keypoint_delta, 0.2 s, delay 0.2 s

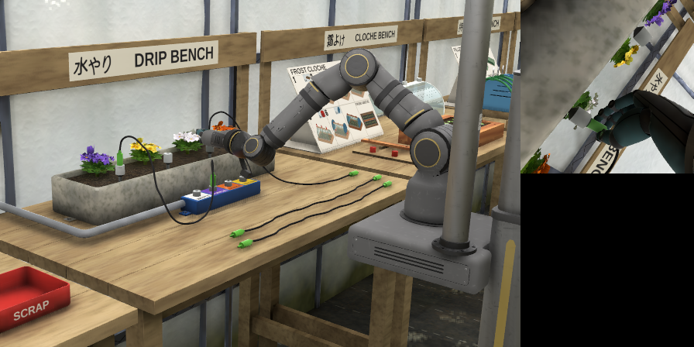R -122 433 1962, -14 4 99, -98 -17 -13, 5, tips 9 31 104, 25 48 106, 5 49 106. Base. Camera 580, 1 26 96, 100 -3 0

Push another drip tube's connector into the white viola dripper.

R503517501496503500506505501t508532483i491483492m498482490 B500500500
